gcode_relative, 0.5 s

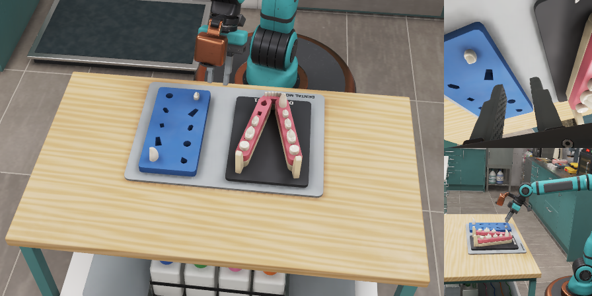R 594 -24 958, 46 3 -89, -4 100 1, 28. Camera 1652 317 1983, -62 -20 -76, -29 96 -1

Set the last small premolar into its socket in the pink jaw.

G91 G1 X-7.3 Y-37.9 Z-21.9 A0.0 B0.3 C2.0 S27.9
